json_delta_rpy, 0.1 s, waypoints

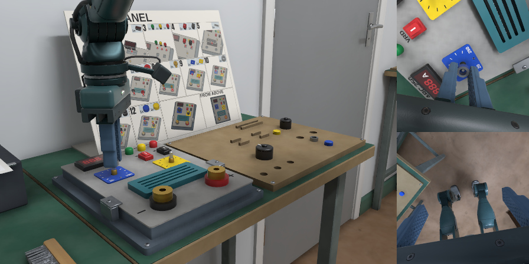R 412 -63 270, 0 0 -100, 0 -100 0, 110. L 243 637 50, 0 0 -100, -98 19 0, 17. Base. Camera -338 581 269, 94 -14 -30, -15 -99 -1

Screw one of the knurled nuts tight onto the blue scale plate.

{"left": {"position": {"x": 0.3, "y": 0.1, "z": -11.2}, "rotation": {"roll": 0.3, "pitch": -0.1, "yaw": -0.1}, "grip": 0.00}, "base": {"forward": 0.6, "left": 0.1, "turn_left": 0.0}}
